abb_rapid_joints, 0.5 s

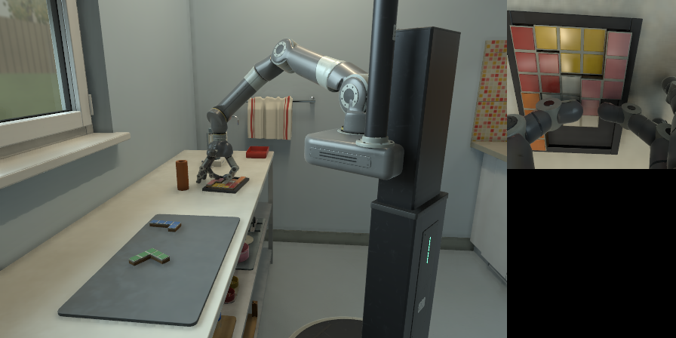R joints 16 66 28 73 -49 57 -25, 723 13 29, -1 1 -100, 87 50 0, 16, tips 0 -22 158, 30 95 176, 0 17 160, -30 95 176. Torso joints 808. Camera -468 965 479, 69 -67 -26, -70 -72 -1
MoveAbsJ [15.5,66.0,27.6,73.1,-48.5,57.4,-25.3], vmax, fine, tool0;
g_MoveTo 16.2;
Set_thumb [0.0,-22.1,158.0];
Set_index [30.3,94.7,176.5];
Set_middle [0.0,17.4,160.1];
Set_ring [-30.3,95.2,175.8];
Set_torso [807.9];

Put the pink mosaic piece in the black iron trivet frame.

MoveAbsJ [15.4,66.4,27.5,73.0,-48.5,57.1,-25.1], vmax, fine, tool0;
g_MoveTo 1.4;
Set_thumb [0.0,-13.2,152.9];
Set_index [30.3,94.4,176.6];
Set_middle [0.0,3.0,152.3];
Set_ring [-30.3,94.9,176.0];
